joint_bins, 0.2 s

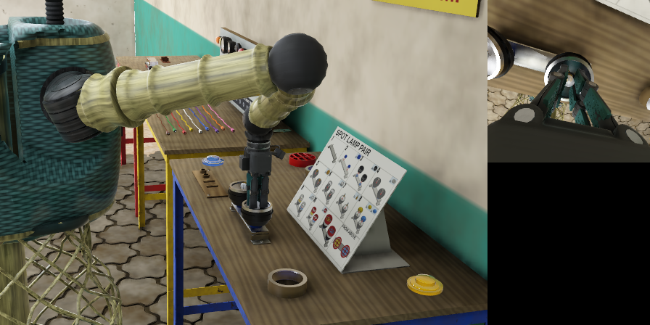R joints 114 44 52 131 -90 -64 87, 544 -148 107, 1 -2 -100, -10 -99 2, 14. Torso joints 715. Base. Camera -110 -1659 751, 36 88 -31, 93 -37 3

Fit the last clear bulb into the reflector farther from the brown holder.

130 128 128 129 130 127 128 22 128 128 128 128
